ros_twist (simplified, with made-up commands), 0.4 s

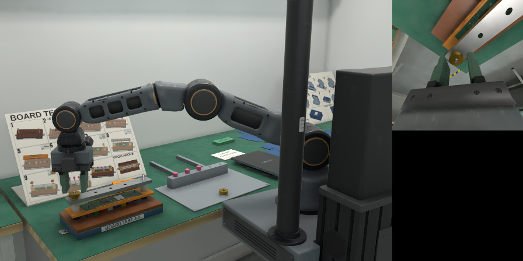R 317 567 923, 0 0 -100, -44 -90 0, 37. Base. Camera -693 756 1322, 85 -47 -25, -48 -88 -1

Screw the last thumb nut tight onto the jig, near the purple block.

twist: {linear: {x: -0.003, y: -0.159, z: 0.059}, angular: {x: 0.01, y: 0.00, z: 0.59}}
gripper: {position: 0.037}
cmd_vel: {linear: {x: 0.000, y: 0.000}, angular: {z: 0.000}}
